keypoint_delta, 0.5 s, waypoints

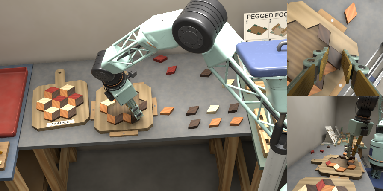R -125 1410 1128, 24 96 15, 53 0 -85, 33. Base. Camera 2285, -5 76 65, 100 6 0

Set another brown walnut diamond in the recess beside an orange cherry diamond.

R496518504505501493496501508 B500500500
